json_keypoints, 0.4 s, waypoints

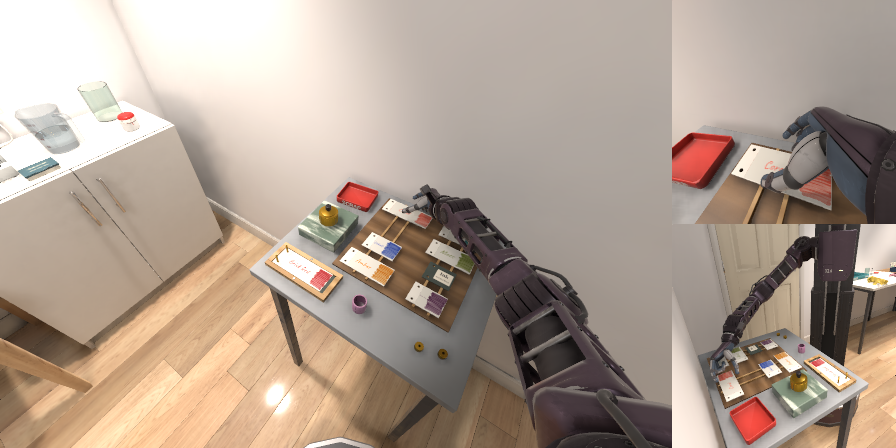R 686 -331 835, 51 50 -70, 70 -71 0, 37, tips 13 5 105, 13 73 105, 5 36 63, -9 34 55, -19 34 49. Base. Head -10 47. Camera 130 -17 1388, 68 -12 -73, -17 -99 0
{"arm": {"points": [624.6, -391.9, 918.6, 665.5, -311.1, 834.9, 705.8, -351.8, 834.9], "thumb": [12.6, 5.0, 104.7], "index": [12.7, 73.3, 105.4], "middle": [5.3, 36.5, 62.6], "ring": [-8.7, 34.0, 55.2], "little": [-18.5, 34.0, 48.8]}, "base": [0.0, 0.0, 0.000], "head": [-0.173, 0.814]}

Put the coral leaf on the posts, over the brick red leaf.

{"arm": {"points": [624.1, -392.4, 889.2, 665.6, -311.8, 805.5, 705.6, -353.0, 805.4], "thumb": [12.7, 5.3, 104.7], "index": [12.8, 73.5, 105.3], "middle": [5.3, 36.5, 62.0], "ring": [-8.8, 34.3, 54.7], "little": [-18.3, 34.0, 48.9]}, "base": [-0.1, -0.1, 0.000]}
